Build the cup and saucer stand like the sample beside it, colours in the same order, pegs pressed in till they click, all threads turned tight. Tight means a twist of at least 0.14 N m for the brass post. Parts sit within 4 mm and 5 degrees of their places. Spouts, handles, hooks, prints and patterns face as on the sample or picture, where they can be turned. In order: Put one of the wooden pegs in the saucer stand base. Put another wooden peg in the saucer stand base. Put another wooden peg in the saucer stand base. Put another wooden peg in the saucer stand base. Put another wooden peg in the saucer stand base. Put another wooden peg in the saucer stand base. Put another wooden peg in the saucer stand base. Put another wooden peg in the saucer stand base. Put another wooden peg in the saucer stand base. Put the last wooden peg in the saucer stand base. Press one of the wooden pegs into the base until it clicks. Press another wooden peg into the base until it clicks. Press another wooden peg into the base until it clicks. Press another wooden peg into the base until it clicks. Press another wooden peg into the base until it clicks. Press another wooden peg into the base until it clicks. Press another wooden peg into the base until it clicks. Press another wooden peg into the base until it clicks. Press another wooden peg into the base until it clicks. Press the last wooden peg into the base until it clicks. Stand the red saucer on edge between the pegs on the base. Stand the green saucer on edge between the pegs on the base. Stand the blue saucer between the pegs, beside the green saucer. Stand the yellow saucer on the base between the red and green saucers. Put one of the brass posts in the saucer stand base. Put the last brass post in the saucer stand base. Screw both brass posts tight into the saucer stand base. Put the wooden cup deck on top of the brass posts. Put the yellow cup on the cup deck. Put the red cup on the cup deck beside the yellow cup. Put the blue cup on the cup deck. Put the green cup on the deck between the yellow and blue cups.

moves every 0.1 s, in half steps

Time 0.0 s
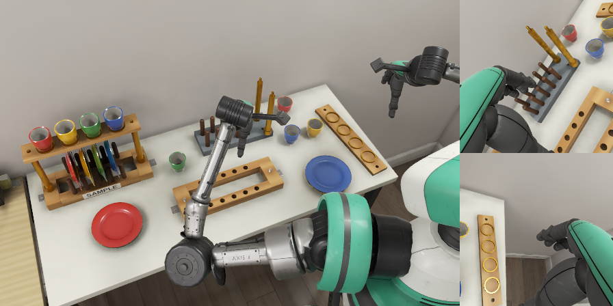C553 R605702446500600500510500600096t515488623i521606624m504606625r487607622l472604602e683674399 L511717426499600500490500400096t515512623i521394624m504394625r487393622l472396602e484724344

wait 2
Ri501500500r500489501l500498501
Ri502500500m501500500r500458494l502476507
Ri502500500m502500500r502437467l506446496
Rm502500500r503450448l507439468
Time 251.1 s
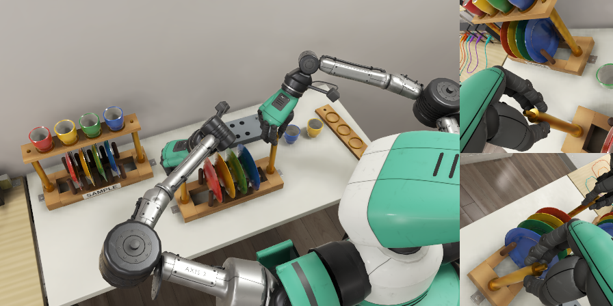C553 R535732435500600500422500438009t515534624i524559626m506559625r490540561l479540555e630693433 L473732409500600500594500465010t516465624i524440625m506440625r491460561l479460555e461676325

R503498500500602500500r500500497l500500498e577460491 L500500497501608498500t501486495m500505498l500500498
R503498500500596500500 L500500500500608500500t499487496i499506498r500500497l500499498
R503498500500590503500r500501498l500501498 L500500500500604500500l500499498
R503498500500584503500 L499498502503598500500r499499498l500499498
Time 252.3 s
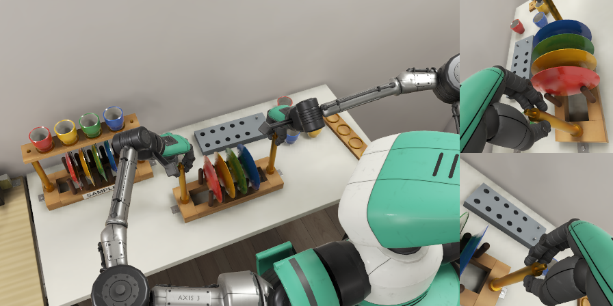C553 R535732435500600500473500596009t515534624i524559626m506559626r490542556l478542551e628665424 L471732409499600500426499433010t517465625i524439625m506440625r490457556l478458551e458689311

R497498498500608500500 L499496504501606498500t497488496e505474595
R497498498501608498500 L499496504501610498500
R497498498500608497500e404506471 L499496504500610500500e520478609
R497498498498608499500 L502496504500610500500
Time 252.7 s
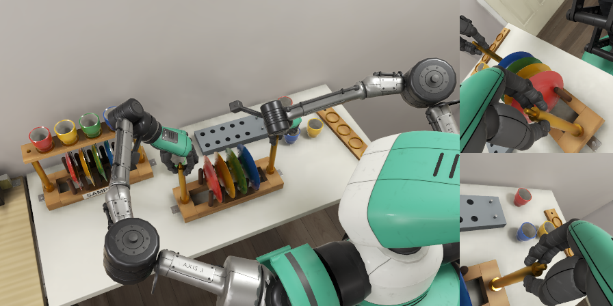C553 R535732435500600500548500588009t514534624i524559626m506559626r490542556l478542551e608664419 L471732409499600501400499505010t517464624i524438625m506439625r490457556l478458551e460685330

R497498498500608500500 L502496504500610500500e533486601
R497498498500586500500e444544494 L502496504498586499500
R498498499498544499500 L502496501497544500500
R500498497
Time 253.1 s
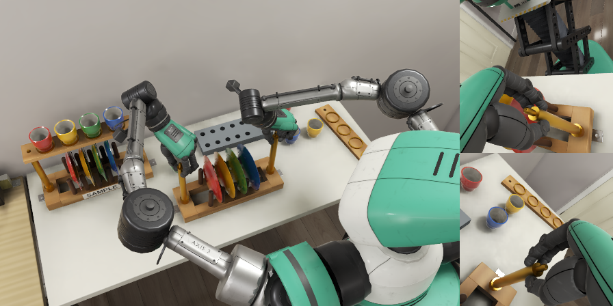C553 R534732435500600499583500556009t512534624i524558625m506560626r490542556l478542551e597671417 L471732410500600500414500551010t516463624i524438625m506439625r490457556l478458551e465683345

Rt506511497r500501499
L500496500
R500498497500492500500t503505498i499496499m500495498 L500496500499492502500t498495499i499504499m500503499
R500498497500478500500t499500500i499500500m500499500r500499501 L500496500499478502500t500501500i500501500m500501500
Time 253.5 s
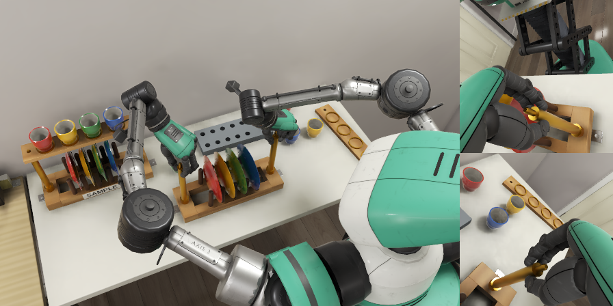C553 R535732435500600500581500559010t513534624i524558626m506560626r490543556l478542551e597671417 L471732410500600500412500548011t516464624i524438626m506438626r490457556l478458551e465683345

R498498496500454500500t500499500i500501500m500501500e525468497 L500496500500452500500i500499500m500499500
R501498496500428500500t500499500i500502500m500502500 L501496498500422500500t500502500i500498500m500499500
R502498497502412501500t500498500i500501500m500502500 L501498496499404502500t500502500m500498500
R502498497502408501500t500497500i500502500m500503500 L501498496499398502500t500503500i500498500m500497500e476510406
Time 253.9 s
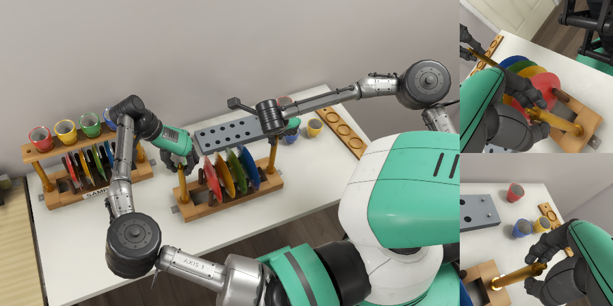C553 R535732435500600500540500591015t513532624i524561626m506563626r490542557l478542551e606665419 L471732409499600500400499494015t516466624i524435626m506436626r490457556l478458551e460684333

R501500498500408500500t501492500i500509499m500509499r500500502l500499503 L502498497500396500500t500510500i500493500m500492500r500500503l500501503
R503500500500408500500t502487501i499516499m500513499r500499506 L502498497500396500500t500515500i499488500m500487500r500501504
R503488500500428500500t502483500i499518499m500515499l501498506 L502498497500398500500t500518500i499484500m500484500r500503504l501502506
R503468500500464500500t501484500i500515500m500514500r500499503l501500504 L504500498500402500500t499516500i499486500m500486500r500502505l500501503e501520420
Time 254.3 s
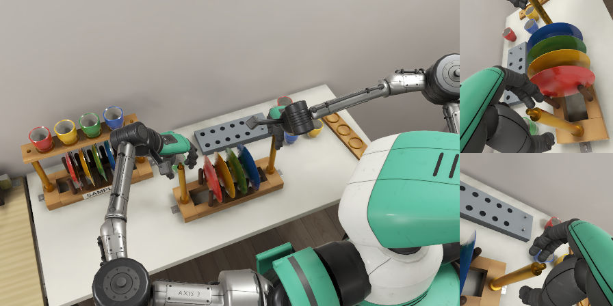C553 R535731434500600500485500599046t514517624i524579625m506578625r490541562l478540556e621665423 L471732409499600499431499428047t516483625i524421626m507421626r490460560l478460555e458688313

R500450500i500508500r500500502 L504500498501408498500i500492500r500501505l500500503
R500438500500500500500r500500502l500500502e511474486 L502498497501414498500r500500504l500500502
R500446500r500500502 L502500497500418500500
R501470498r500500502 L503500500499420502500r500500502
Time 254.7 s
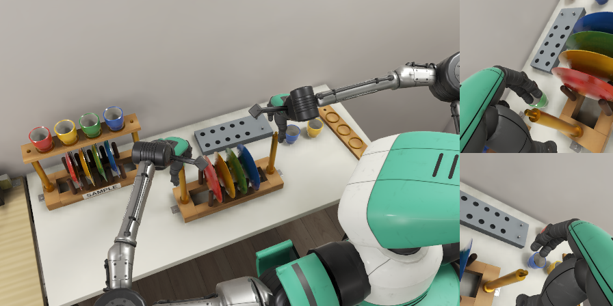C553 R535720434500600500483500599060t514509624i524584625m506584625r490540564l478540558e624661421 L472732409500600500485500401060t515490625i524416626m507415626r490460565l478460558e458692303

R502492501r500500502l501500501 L503500502499420502500l501500501
L502500501500418500500
L502488501500434500500
Rl500499501 L500470500500466500500l500501501
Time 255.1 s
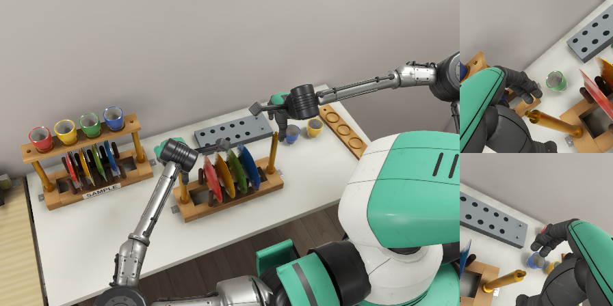C553 R535719435500600500484500599060t514509624i524584625m506584625r490540566l479540559e624661421 L472730409500600500534500406060t515490625i524416626m507415626r490460566l479460559e458692303

L500452500
L500438500
L500444500
L500470500
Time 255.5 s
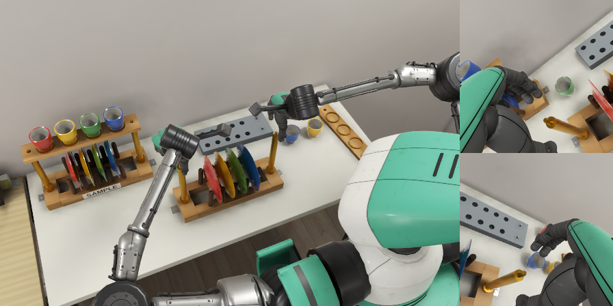C553 R535719434500600500484500599060t514509624i524584625m506584625r490540566l479539560e624661421 L472720409500600500536500407060t515490625i524416626m507415626r490460566l479461560e459688305

hold
hold
Lt501500500i500500499
Lt516493501i501491499m500496500r500500501
Lt543470493i501473494m500484501r500502514l500501504
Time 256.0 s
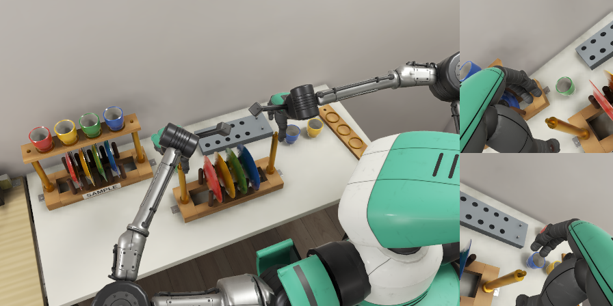C553 R535720434500600500484500599060t514509624i524584625m506584625r490540566l479539560e624661421 L472719409500600500535500406060t525487625i524410625m507413626r490460567l479461560e459688305

Lt554446477i502457484m499460496r496476546l497492529
Lt536430460i502459479m498446484r493425547l487457544
Lt500433455i501470479m498456480r493396512l480425525
Lt484456470l482430499
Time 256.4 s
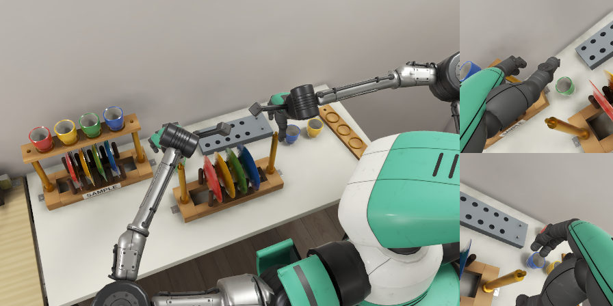C553 R535720434500600500484500599060t514509624i524584625m506584625r490540566l479539560e624661421 L472720409500600500535500406040t573417588i526365605m505360613r483391620l465422605e459688305

Lt489482487i500495495m499488490r500470484l494462486
Lt495496498i500507506m500497498l500486490
Lt501502501i498529514m500517510r501512508l502497497
Lt501503503i497547509m500546515r502532512l504514507
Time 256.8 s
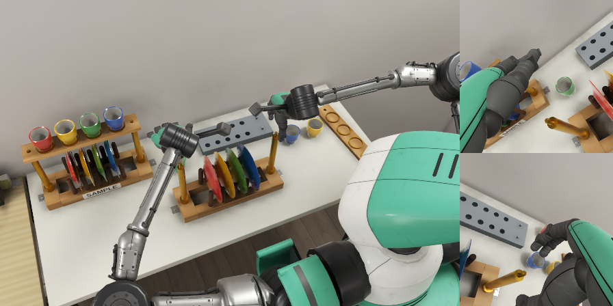C553 R535720434500600500484500599060t514509624i524584625m506584625r490540566l479539560e624661421 L472720409500600500535500406013t560399576i525380612m504361614r484368608l461382590e459688305

Lt503505504i498546499m500557504r503549506l506536509
Lt504504502m500544494r502546496l507544500
Lr501526493l504530495
Lt502502501i500505497l502513495
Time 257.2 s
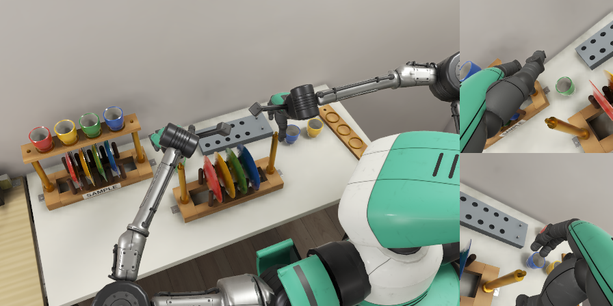C553 R535720434500600500484500599060t514509624i524584625m506584625r490540566l479539560e624661421 L472720409500600500535500406000t564403578i524417607m504415612r486419608l468428593e459688305

Lm500502499r500504498l501505497
Rt501500500i500501500
Rt516509501i501510499m500504501r500500501
Rt542529495i502528494m500516501r500500517l500500504
